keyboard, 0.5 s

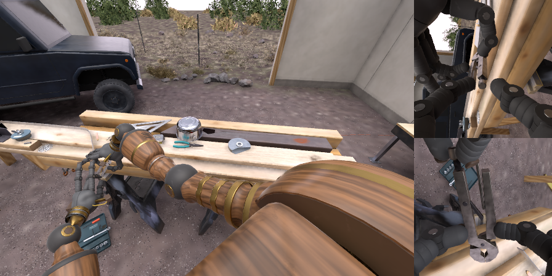R -471 576 478, -64 76 -11, -77 -64 3, 24, tips 0 -24 129, 23 78 145, 0 18 132, -23 78 145. L -451 572 399, -15 19 97, 9 98 -17, 15, tips 0 17 145, 23 -102 129, 0 -15 146, -23 -102 129. Camera 1560, 0 65 76, 100 0 0

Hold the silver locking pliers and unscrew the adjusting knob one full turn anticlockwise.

R> s1 x15 L> a1 r2 s1 l1 x13 thumb 0 -2 0 middle 0 8 0
